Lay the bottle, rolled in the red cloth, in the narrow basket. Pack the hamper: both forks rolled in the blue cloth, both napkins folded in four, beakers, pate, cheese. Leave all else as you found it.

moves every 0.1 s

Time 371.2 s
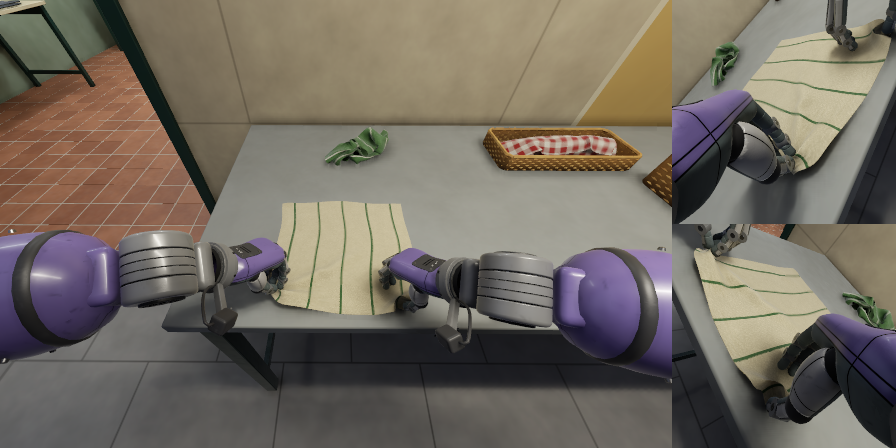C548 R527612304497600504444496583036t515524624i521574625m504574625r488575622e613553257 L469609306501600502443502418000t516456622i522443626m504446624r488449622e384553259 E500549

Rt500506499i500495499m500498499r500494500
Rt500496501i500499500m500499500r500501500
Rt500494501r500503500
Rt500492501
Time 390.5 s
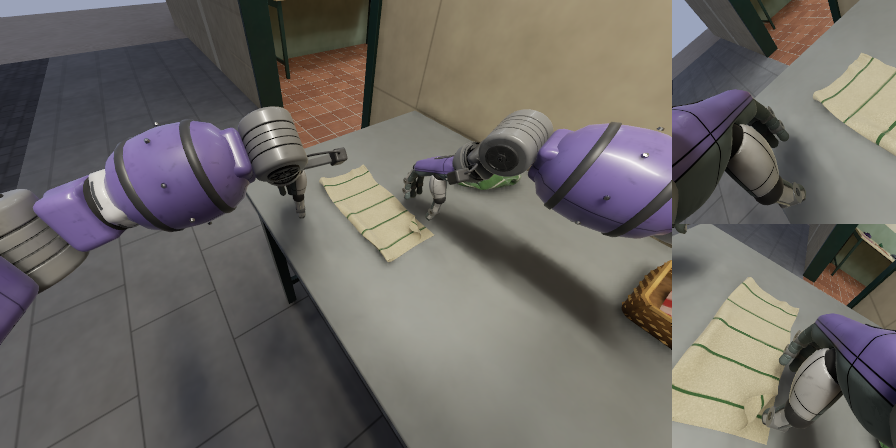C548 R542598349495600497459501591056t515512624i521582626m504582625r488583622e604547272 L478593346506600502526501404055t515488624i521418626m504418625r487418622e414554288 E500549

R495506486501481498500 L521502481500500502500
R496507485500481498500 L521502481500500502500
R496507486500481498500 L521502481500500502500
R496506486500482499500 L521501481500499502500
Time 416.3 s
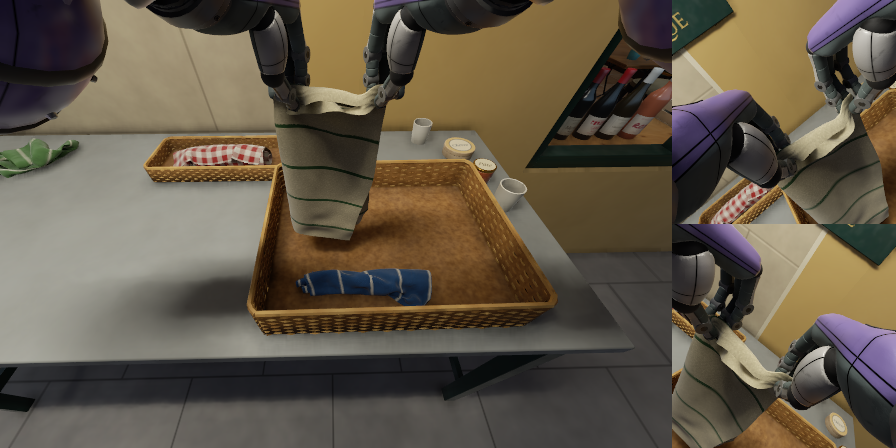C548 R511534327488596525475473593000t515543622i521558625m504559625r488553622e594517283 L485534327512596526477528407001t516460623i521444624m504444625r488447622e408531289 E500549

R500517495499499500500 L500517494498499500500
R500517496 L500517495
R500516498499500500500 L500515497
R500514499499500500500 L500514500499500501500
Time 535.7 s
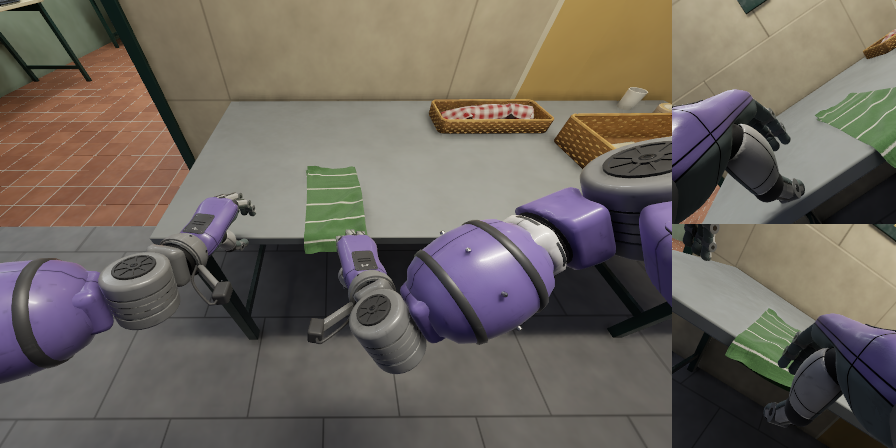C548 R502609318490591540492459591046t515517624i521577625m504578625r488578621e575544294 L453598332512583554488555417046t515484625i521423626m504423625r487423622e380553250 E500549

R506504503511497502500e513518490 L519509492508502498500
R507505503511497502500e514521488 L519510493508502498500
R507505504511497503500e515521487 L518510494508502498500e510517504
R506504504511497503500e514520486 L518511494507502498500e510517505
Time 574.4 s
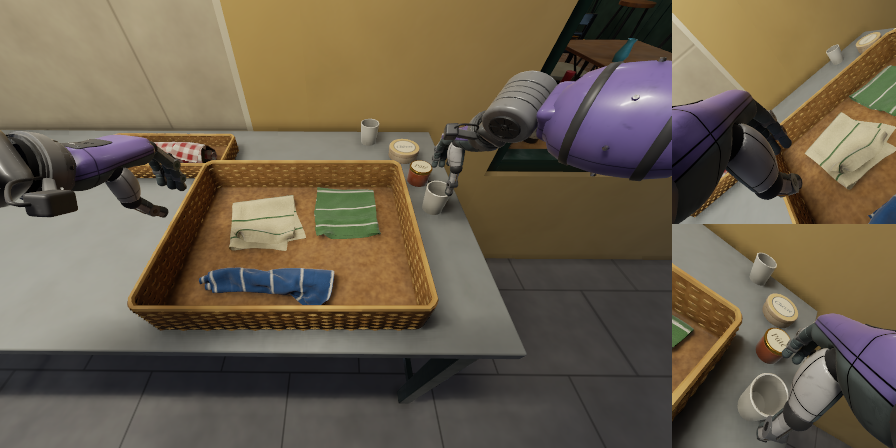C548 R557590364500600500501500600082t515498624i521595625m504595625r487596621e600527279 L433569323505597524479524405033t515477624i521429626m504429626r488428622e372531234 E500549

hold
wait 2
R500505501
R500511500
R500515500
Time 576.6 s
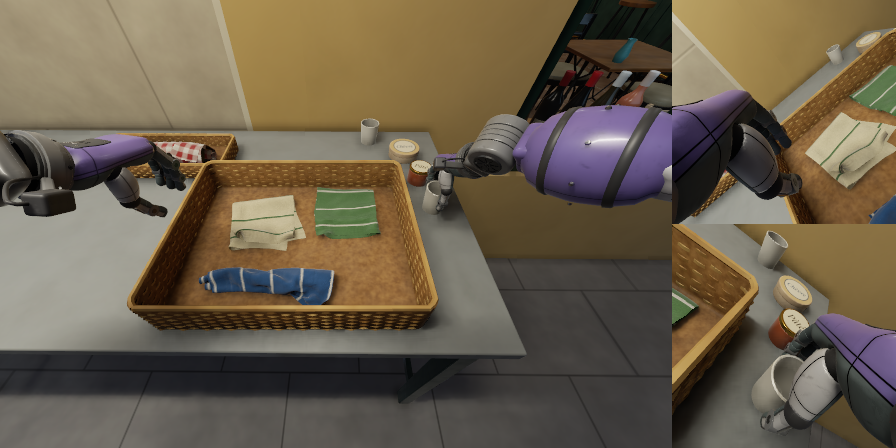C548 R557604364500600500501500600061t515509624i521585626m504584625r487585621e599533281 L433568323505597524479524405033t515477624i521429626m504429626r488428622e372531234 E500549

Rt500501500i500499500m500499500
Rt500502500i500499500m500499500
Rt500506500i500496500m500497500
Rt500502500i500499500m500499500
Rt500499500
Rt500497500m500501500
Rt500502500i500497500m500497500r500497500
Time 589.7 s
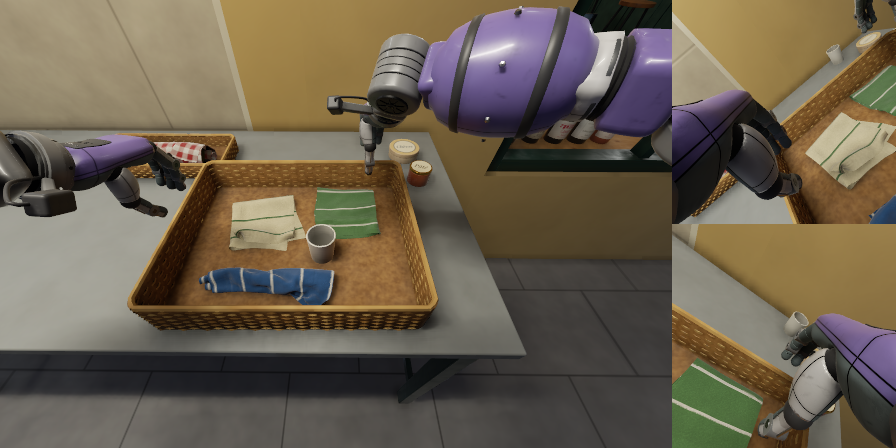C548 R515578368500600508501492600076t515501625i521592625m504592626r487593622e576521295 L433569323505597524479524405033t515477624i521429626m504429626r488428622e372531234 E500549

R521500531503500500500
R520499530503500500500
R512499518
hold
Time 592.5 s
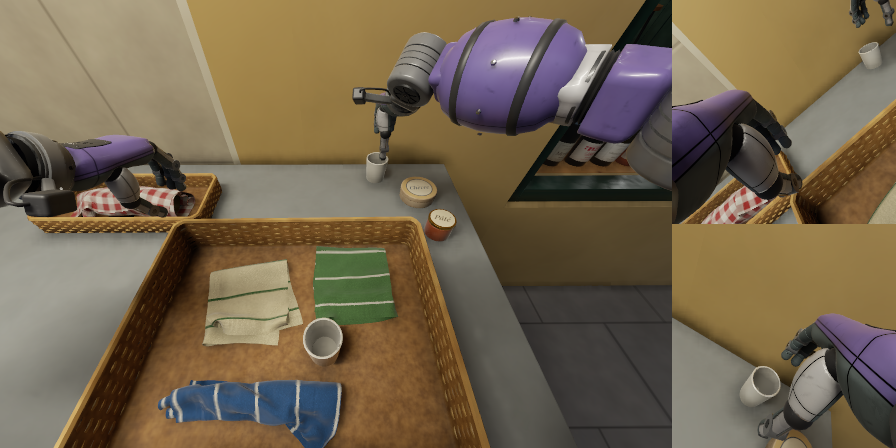C548 R523579382500599512501488599076t515501625i521592625m504592626r487593622e574525296 L433569323505597524479524405033t515477624i521429626m504429626r488428622e372531234 E500549

R502511516
R502511516
R502511516
R501512516500499500500
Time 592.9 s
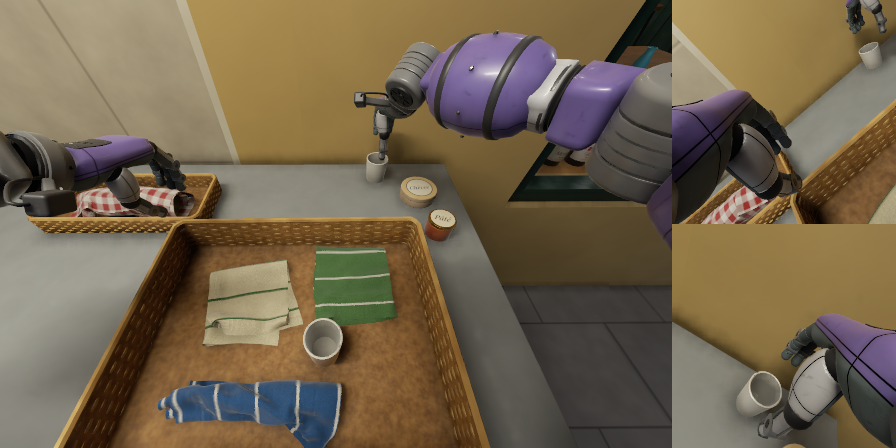C548 R524584389500599510500490599076t515501625i521592625m504592626r487593622e568529298 L433569323505597524479524405033t515477624i521429626m504429626r488428622e372531234 E500549

R502512515
R501513509
R500514504500500500500
R500515502
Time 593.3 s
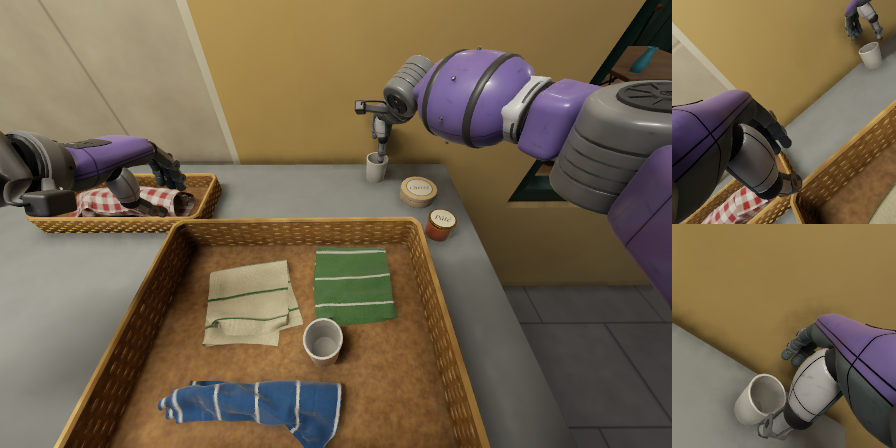C548 R524590393500600510499490600076t515501625i521592625m504592626r487593622e563533299 L433569323505597524479524405033t515477624i521429626m504429626r488428622e372531234 E500549

R500515501
R501516501
R501515501t500502500i500498500m500498500r500498500
R500514501t500503500m500500499
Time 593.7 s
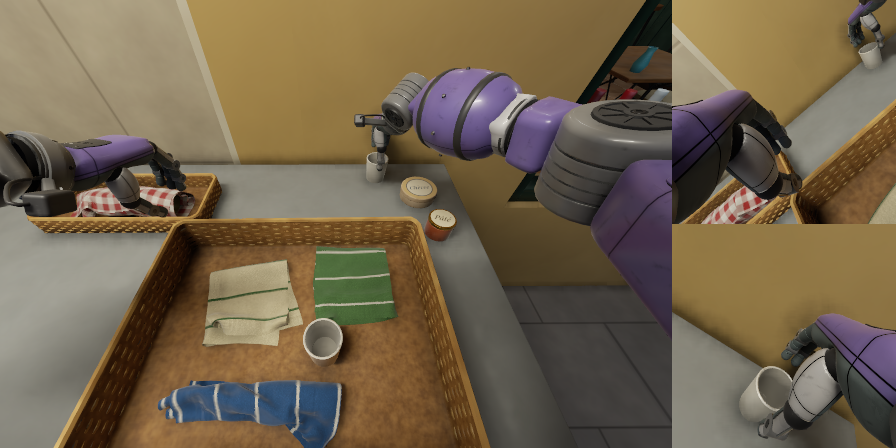C548 R525596393500600510499490600076t515501625i521592625m504592626r487593622e561537299 L433569323505597524479524405033t515477624i521429626m504429626r488428622e372531234 E500549

R499512501t500507500i500496500m500498499e495503501
R499511501t500501500i500499500m500500499
R500510501i500501500m500499500
R501511501
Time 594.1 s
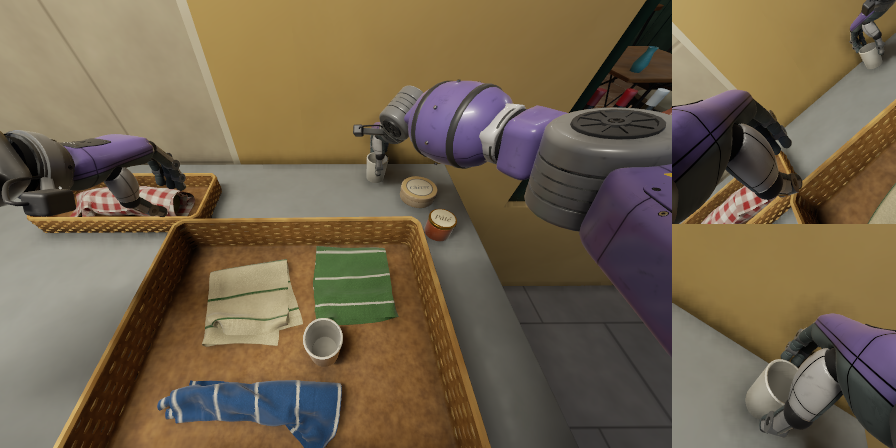C548 R524601394500600510499490600070t515505625i521589625m504591625r487591622e559539300 L433568323505597524479524405033t515477624i521429626m504429626r488428622e372531234 E500549

R500511500
R500507500
hold
hold
Rt500502500i500498500m500497500r500497500
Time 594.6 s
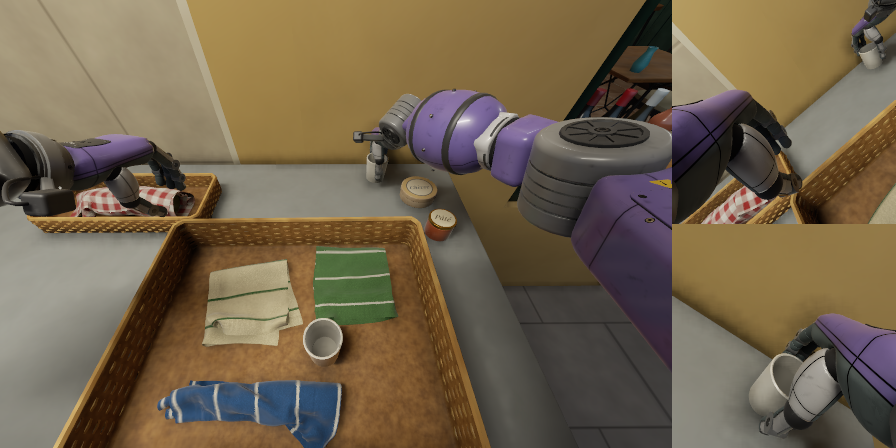C548 R524604394500599510499490599071t515504625i521590625m504590625r487591622e558541300 L433568323505597524479524405033t515477624i521429626m504429626r488428622e372531234 E500549

Rt500504500i500496500m500495500r500495500
Ri500495500m500495500r500495500
Rt500504500i500495500m500496500r500496500
Rt500501500i500499500m500499500
Rt500505500i500497500m500498500
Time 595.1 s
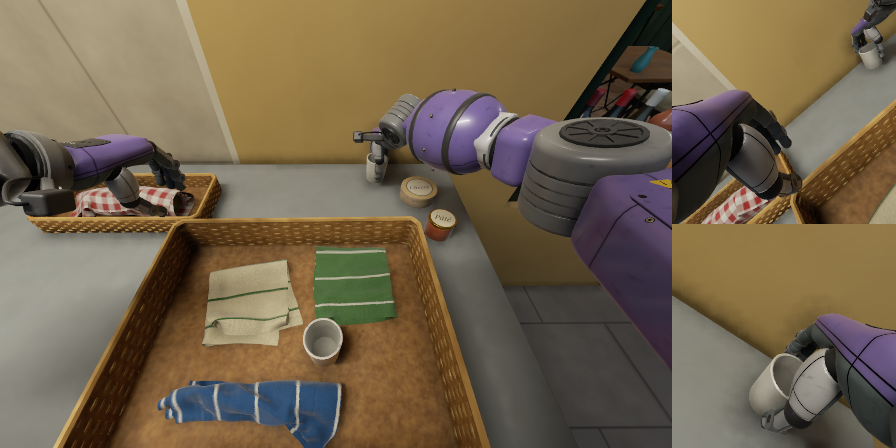C548 R524604394500599510499490599060t515509625i521584625m504584625r487584622e558541300 L433568323505597524479524405033t515477624i521429626m504429626r488428622e372531234 E500549

Rt500499500i501500500m500500501
Rt500503500i500497500m500498500
Rt500500499i500499500m500499500
Rt500501500i499500500
Ri500501500m500501500
hold
Rt500503500i500497500m500497500r500497500
Rt500505500i500495500m500495500r500495500
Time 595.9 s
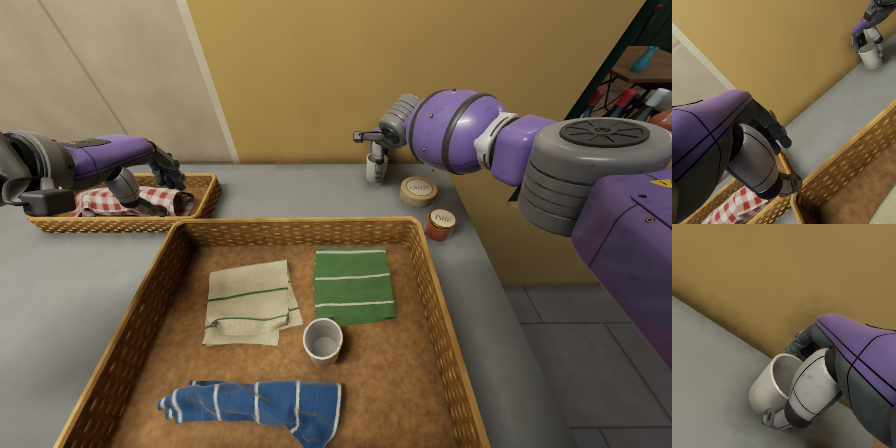C548 R524604394500599510499490599055t515512625i521582625m504582625r487583622e558541300 L433568323505597524479524405033t515477624i521429626m504429626r488428622e372531234 E500549

Rm500495500r500495500
Rt500504500i500495500m500495500r500495500
Rt500501500i500499500m500499500r500494500
Rt500505500i500498500
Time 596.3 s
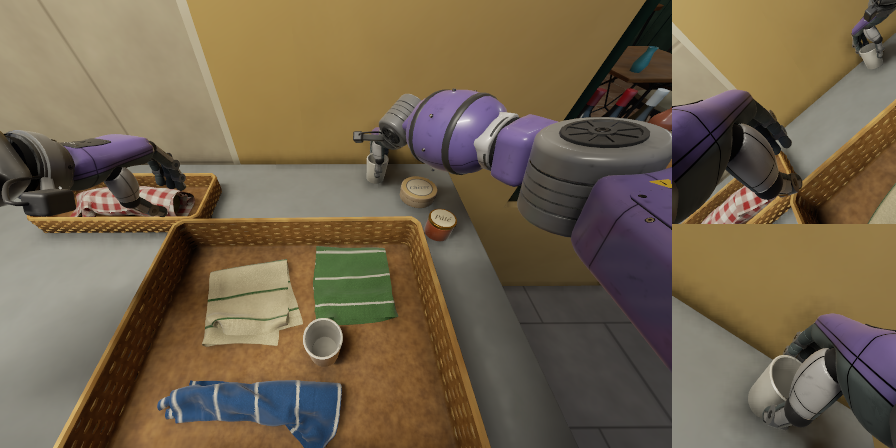C548 R524604394500599510499490599050t515514625i521579626m504579626r487576622e558541300 L433568323505597524479524405033t515477624i521429626m504429626r488428622e372531234 E500549

Rt501510498i500496499m500498499
Rt501512498i500494499m500497499
hold
Rt500511499i500492499m500495499r500498500
hold
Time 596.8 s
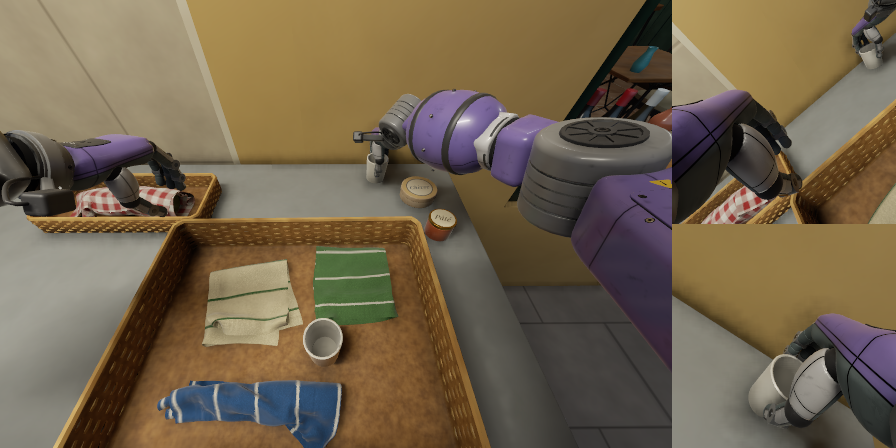C548 R524604394500600510499490599048t515516624i521578625m504579625r487573622e558541300 L433568323505597524479524405033t515477624i521429626m504429626r488428622e372531234 E500549

hold
hold
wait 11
R500495499
R500491499
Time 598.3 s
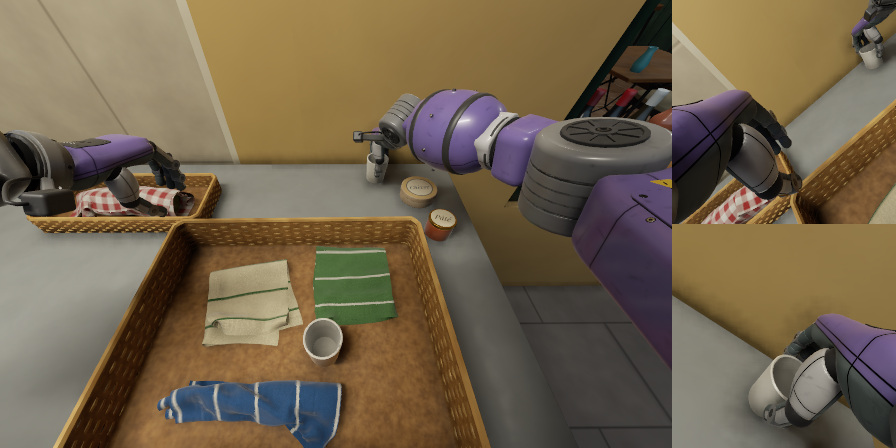C548 R524604394500600510499490600048t515515624i521578625m504579625r488572622e559540299 L433568323505597524479524405033t515477624i521429626m504429626r488428622e372531234 E500549

R500489499
R500489499
R500489498
R500488497
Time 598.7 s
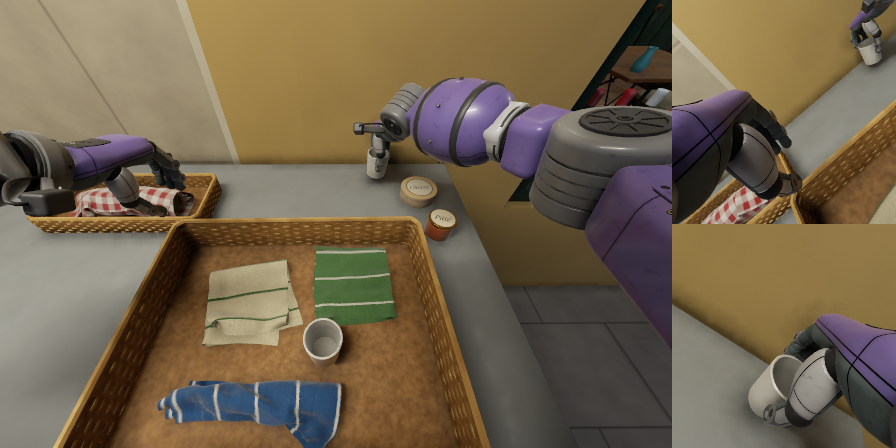C548 R524599393500599510499490599048t515515624i521578625m504579625r488572622e561538299 L433568323505597524479524405033t515477624i521429626m504429626r488428622e372531234 E500549

R499485496
R498482494
R498481493
R497479492
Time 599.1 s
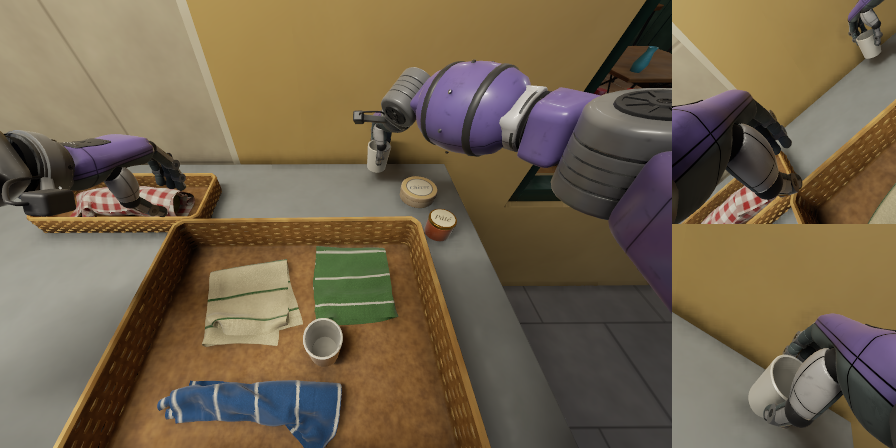C548 R524592391500599510499490599048t515515624i521578625m504579625r488572622e565534299 L433568323505597524479524405033t515477624i521429626m504429626r488428622e372531234 E500549

R497481490e509484498
R496480487
R495482483t502512498
R493484480
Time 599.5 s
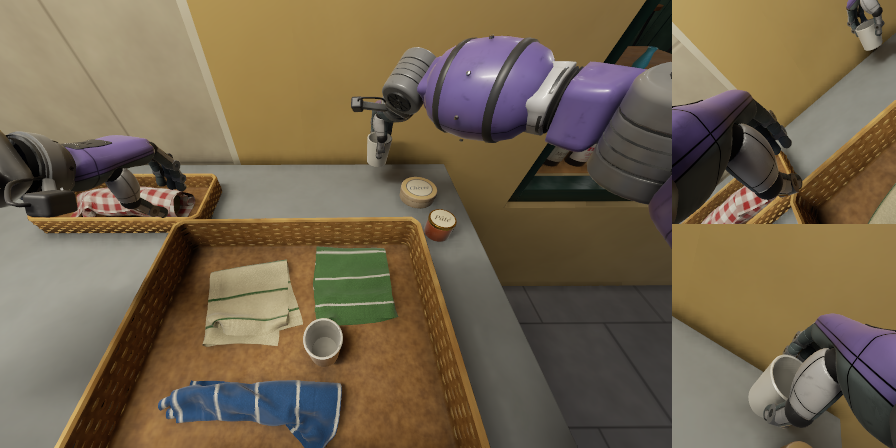C548 R522585386500599510499490599048t515515624i521578625m504579625r488572622e570528298 L433569323505597524479524405033t515477624i521429626m504429626r488428622e372531234 E500549

R493485478
R492486477
R492485475
R492487477
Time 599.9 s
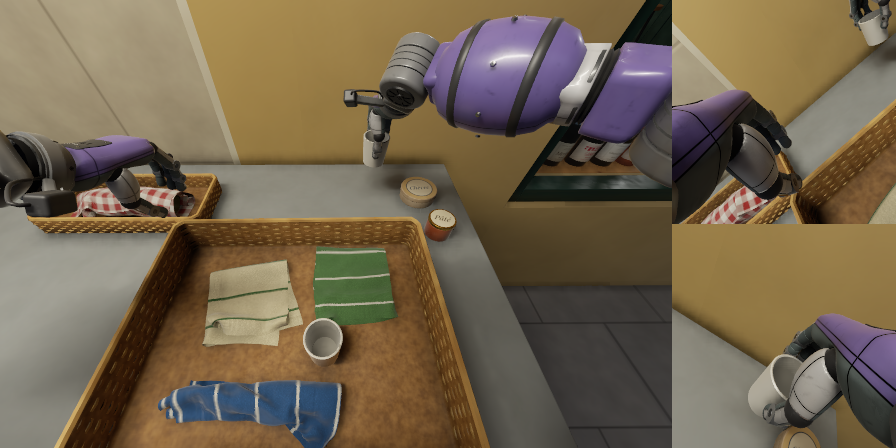C548 R519578377500599511499489599048t516516624i521578625m504579625r488572622e575524295 L433569323505597524479524405033t515477624i521429626m504429626r488428622e372531234 E500549

R495492485
hold
hold
Rt500511499
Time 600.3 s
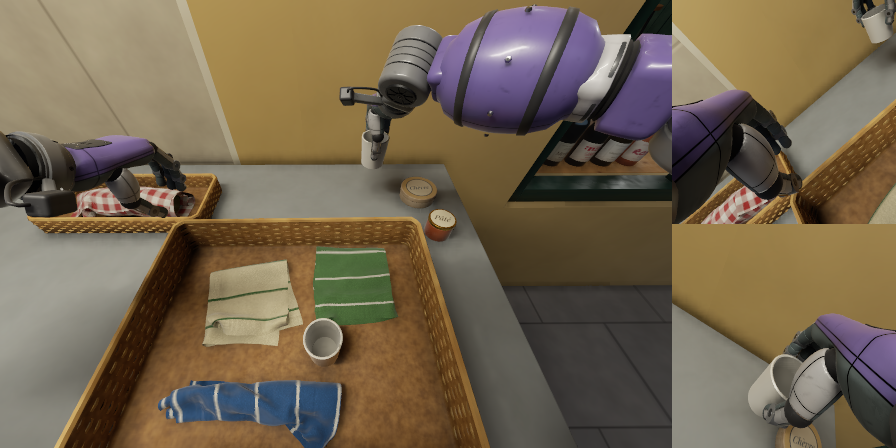C548 R518576372500599510499490599048t516516624i521578625m504579625r488572622e577522295 L433569323505597524479524405033t515477624i521429626m504429626r488428622e372531234 E500549

B499500500
B491499500
B477496500
R500497497 B462494500
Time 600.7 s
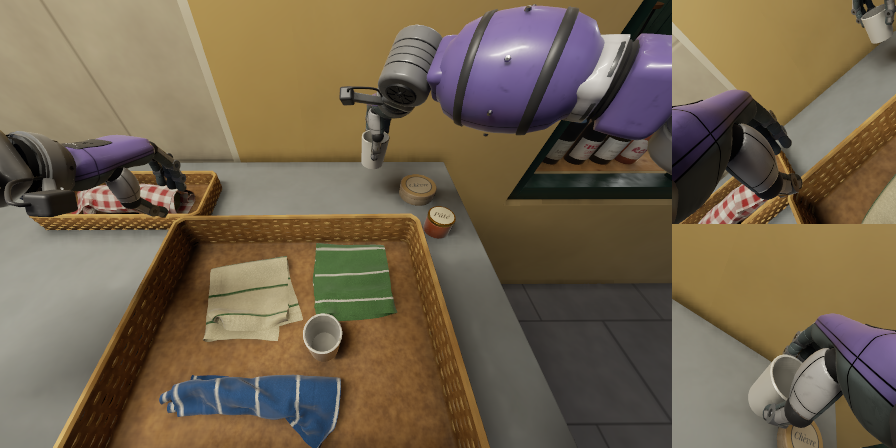C549 R518576371500600509499491600048t515515624i521578625m504578625r488572622e577522293 L433569322505597523479524405033t515477624i521429626m504429626r488428622e372530233 E500549

B450492500
B446491501
B447491501
B454492500
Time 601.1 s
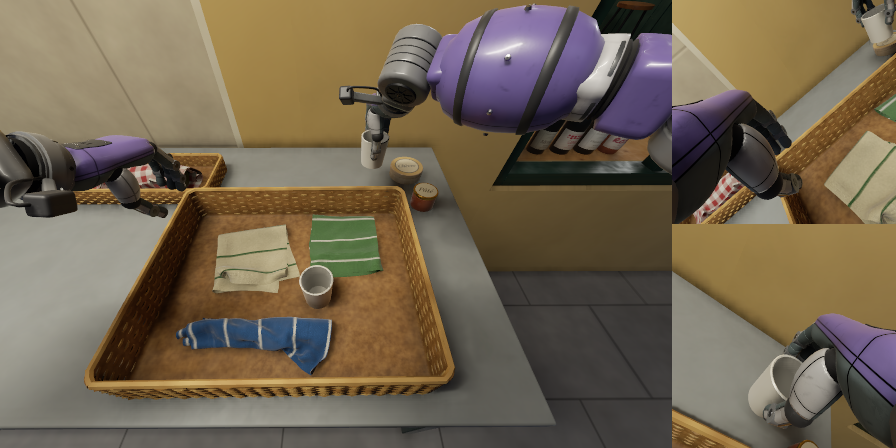C548 R517575372500599510499490599048t515515624i521578625m504578625r488572622e577522293 L433569323505597524479524405033t515477624i521429626m504429626r488428622e372531232 E500549

B465494500
B481497500
hold
hold
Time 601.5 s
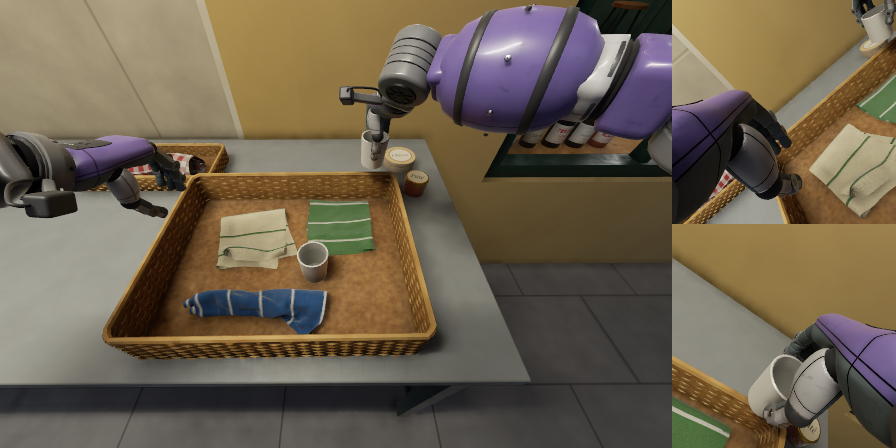C548 R517575372500599510499490599048t515515624i521578625m504578625r488572622e577522295 L433569323505597524479525405033t515477624i521429626m504429626r488428622e372531235 E500549

hold
hold
hold
hold
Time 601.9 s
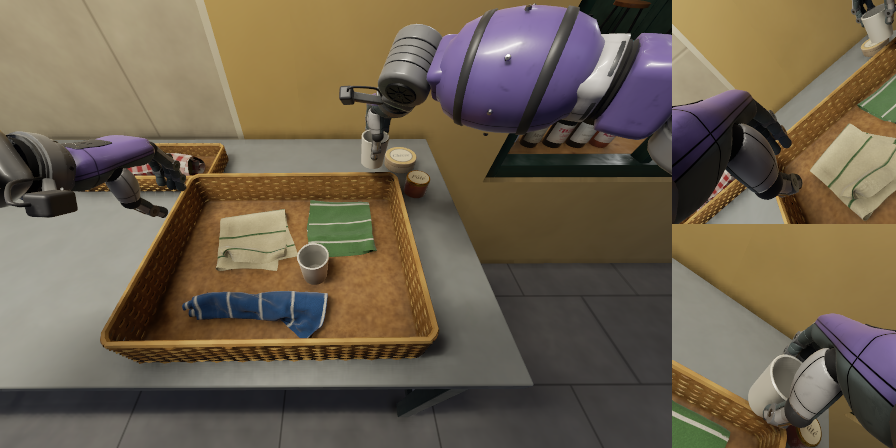C548 R517575372500599510499490599048t515515624i521578625m504578625r488572622e577522295 L433569323505597524479524405033t515477624i521429626m504429626r488428622e372531234 E500549

hold
R496500486
R492500471
R491500466
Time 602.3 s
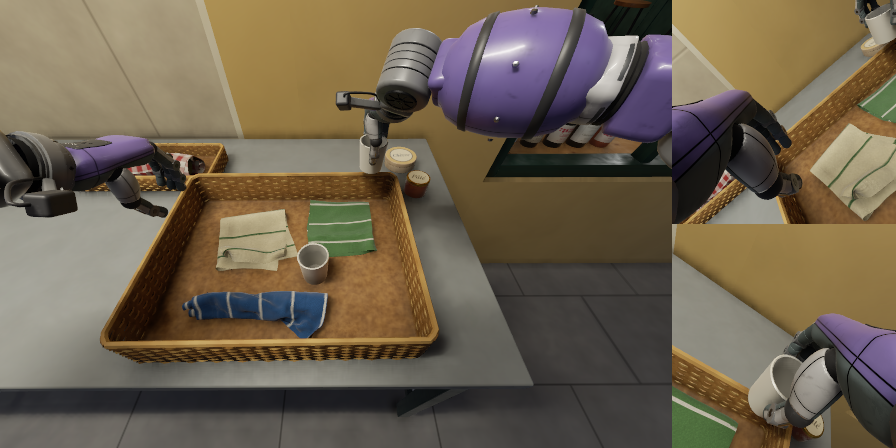C548 R516576366500599510499490599048t515515624i521578625m504578625r488572622e579522294 L433569323505597524479524405033t515477624i521429626m504429626r488428622e372531234 E500549

R491501467e507495496
R490501467
R490501467
R490502467
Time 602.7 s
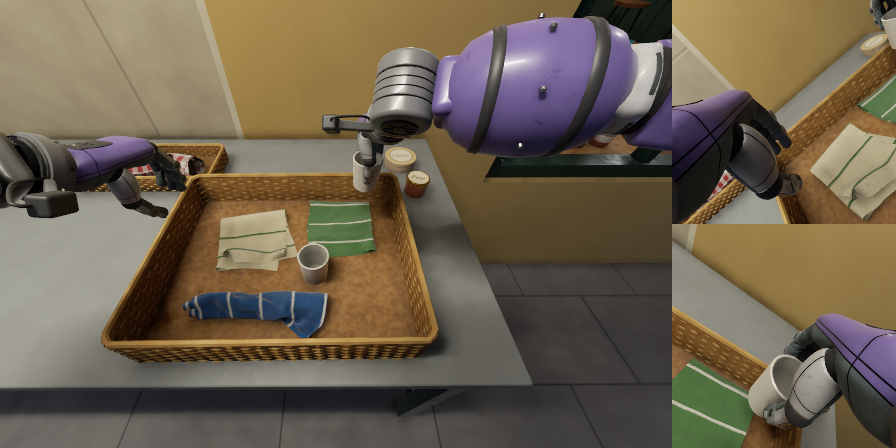C548 R512576351500599511499489599048t515515624i521578625m504578625r488572622e582521292 L433569323505597524479524405033t515477624i521429626m504429626r488428622e372531234 E500549

R490501466
R491501466e498495500
R491502468
R491503469
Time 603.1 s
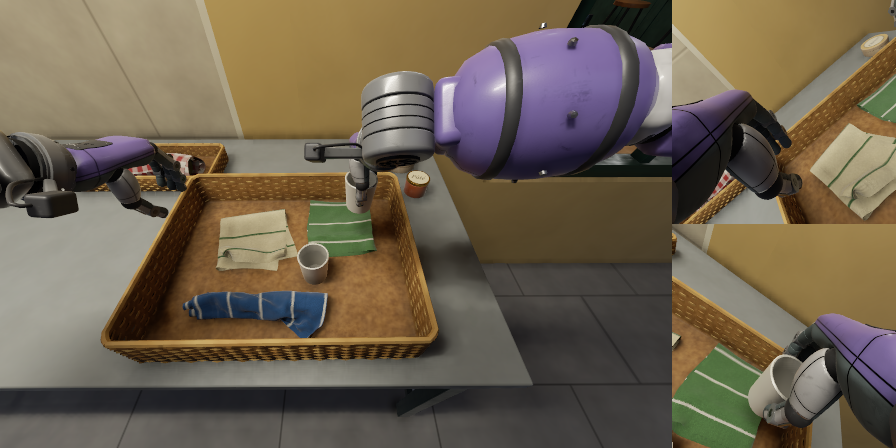C548 R508577337500599511500489599048t515515624i521578625m504578625r488572622e582520292 L433569323505597524479524405033t515477624i521429626m504429626r488428622e372531234 E500549

R492504471t499512498i499493499m501495499
R494506474
R495508476
R496511479e494503503
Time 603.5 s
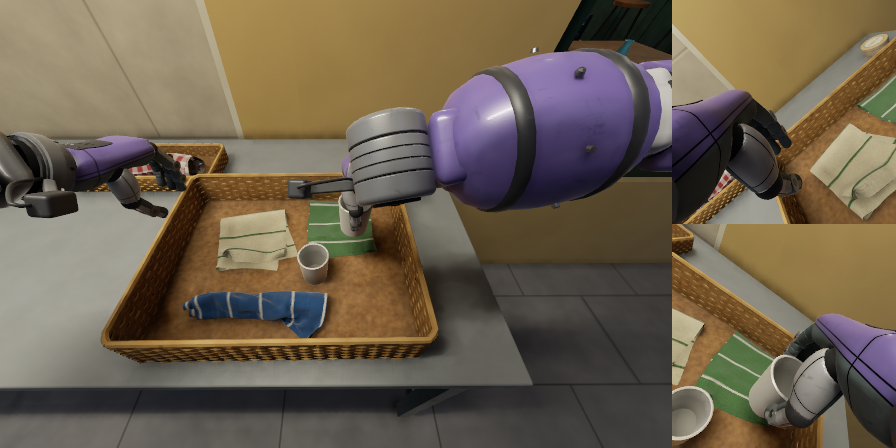C548 R505579325500599510499490599048t514515624i521578625m504579625r488572622e580522293 L433569323505597524479524405033t515477624i521429626m504429626r488428622e372531234 E500549

R496512482
R497513484
R498514487t502512499
R499515490
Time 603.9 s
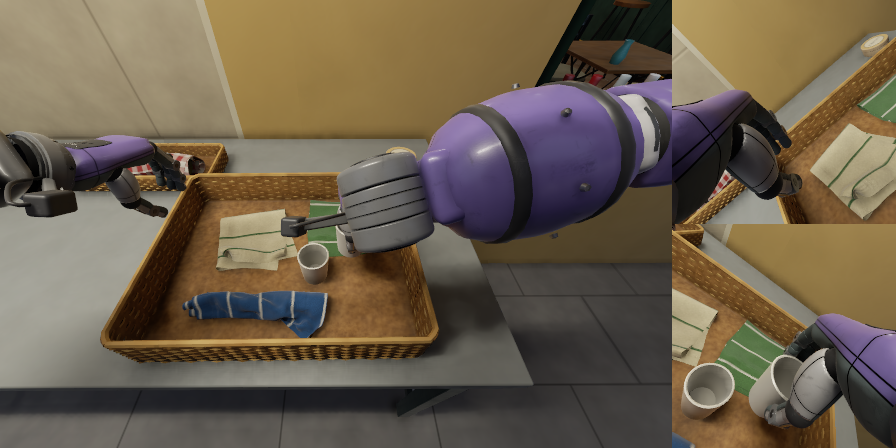C548 R504584319500599510499490599048t514515624i521578625m504579625r488572622e578524294 L433569323505597524479524405033t515477624i521429626m504429626r488428622e372531234 E500549

R499515493
R499516496
R499517498e496507502
R500517500
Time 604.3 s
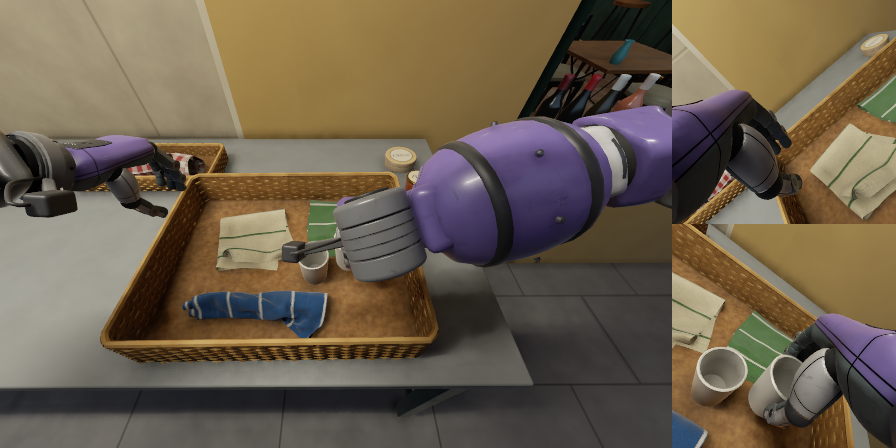C548 R503592316500600510499490600048t515515624i521578625m504578625r488572622e577529295 L433569323505597524479524405033t515477624i521429626m504429626r488428622e372531234 E500549

R500515500
R500510500
hold
hold
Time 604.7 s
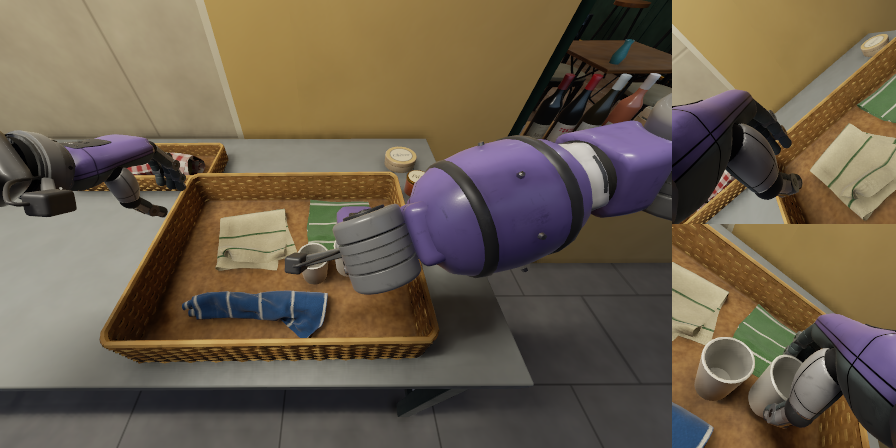C548 R503596316500600510499490600048t515515624i521578625m504578625r488572622e576531295 L433569323505597524479524405033t515477624i521429626m504429626r488428622e372531234 E500549

hold
hold
hold
R500499501
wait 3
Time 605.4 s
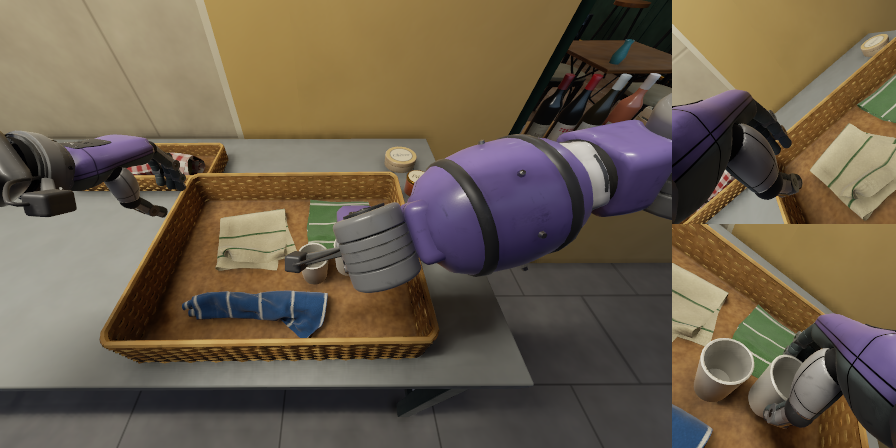C548 R503596316500599510499490599048t515515624i521578625m504578625r488572622e576531295 L433569323505597524479524405033t515477624i521429626m504429626r488428622e372531234 E500549

R500506500
R500511500
R500513500
R500512499
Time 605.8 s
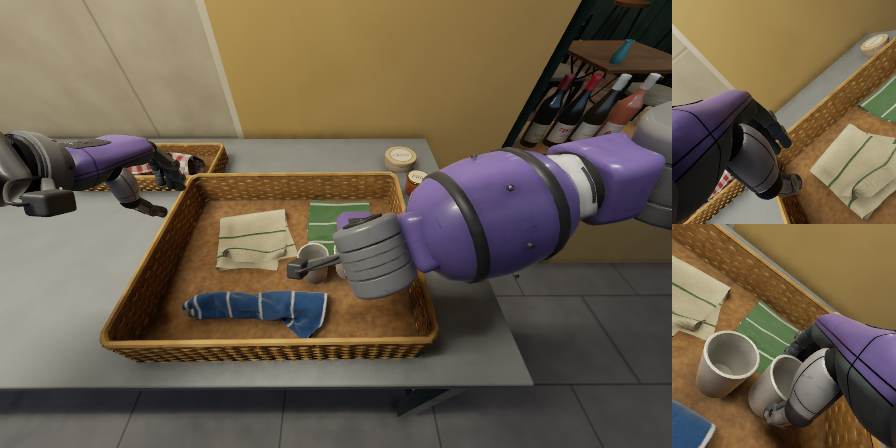C548 R503600316500600510499490599048t515515624i521578625m504578625r488572622e576534295 L433569323505597524479524405033t515477624i521429626m504429626r488428622e372531234 E500549

R500509499
R500505500
R500504501
R500504500
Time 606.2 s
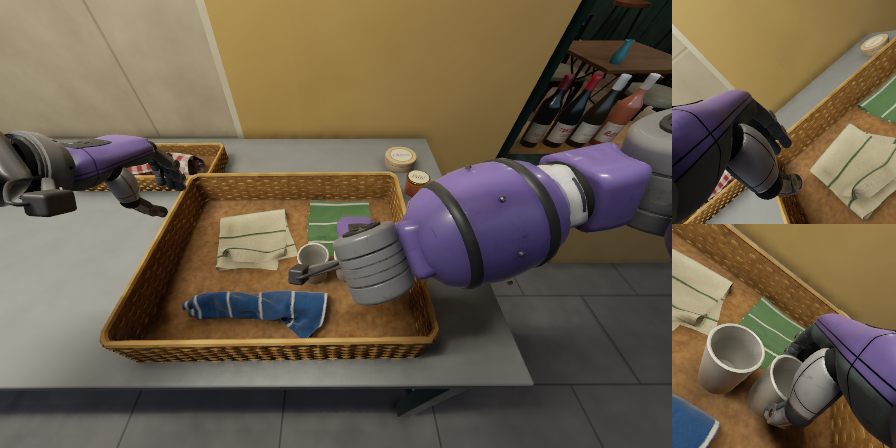C548 R503603316500599510499490599048t515515624i521578625m504578625r488572622e576536295 L433569323505597524479524405033t515477624i521429626m504429626r488428622e372531234 E500549

hold
hold
Rt501509499i499495500m500497500
Rt500503500i500498500m500499500
Rt500499500i500501500m500501500r500501500
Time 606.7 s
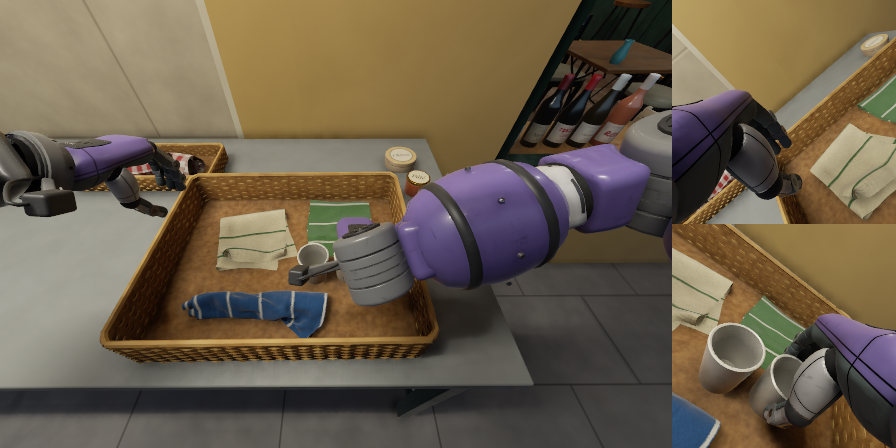C548 R503603316500599510499490599049t515515625i521579625m504579625r488572622e576536295 L433569323505597524479524405033t515477624i521429626m504429626r488428622e372531234 E500549

Rt500498500r500502500
Rt500498500i500502500m500502500r500503500
Rt500498500i500502500m500502500r500503500
Rt500494500i500505500m500505500r500507500
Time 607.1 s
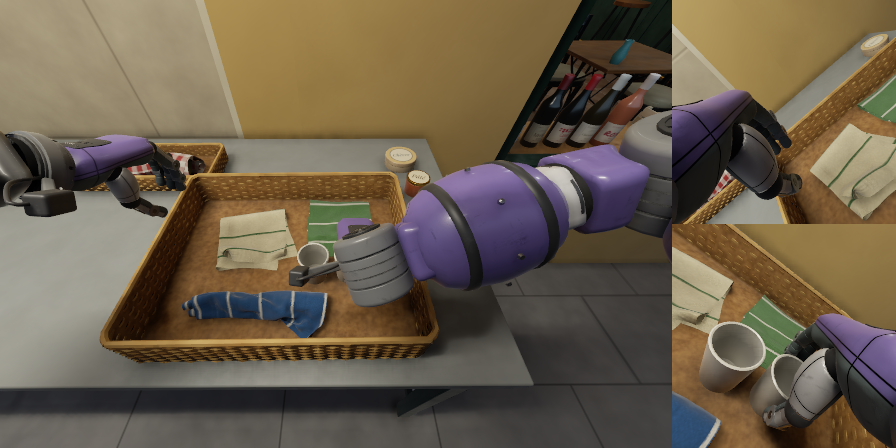C548 R503603316500600510499490600054t515513625i521581625m504581625r487576622e576536295 L433569323505597524479524405033t515477624i521429626m504429626r488428622e372531234 E500549

Rr500511500
hold
Rt500499500i500502500
Ri500501500
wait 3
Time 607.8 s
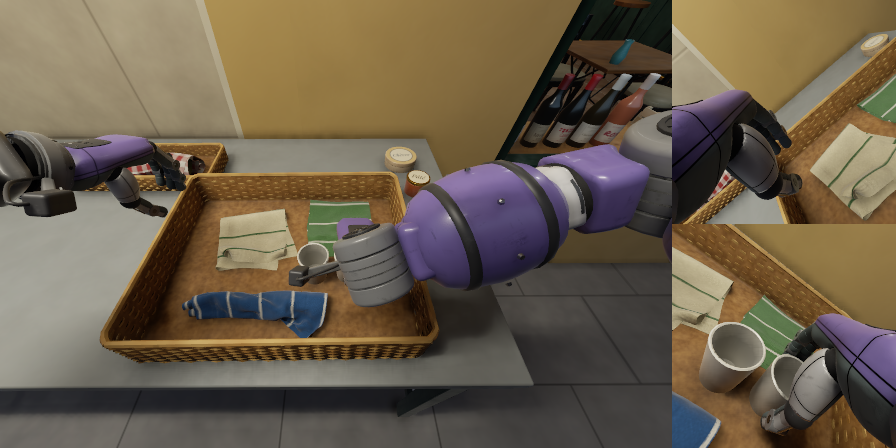C548 R503603316500599510499490599062t515508625i521585625m504585625r487586622e576536295 L433569323505597524479524405033t515477624i521429626m504429626r488428622e372531234 E500549

Rt500497500i500503500m500503500r500503500
Rt500493500i500507500m500507500r500507500
hold
Rm500504500
hold
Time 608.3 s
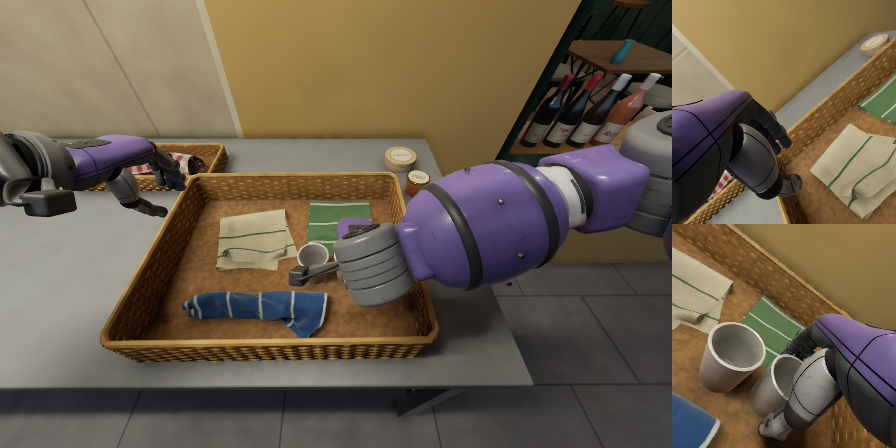C548 R503603316500599510499490599076t515501625i521592625m504592625r487593622e576536295 L433569323505597524479524405033t515477624i521429626m504429626r488428622e372531234 E500549

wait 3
R500498500
R500491500e500490501
R500483500
R500480500
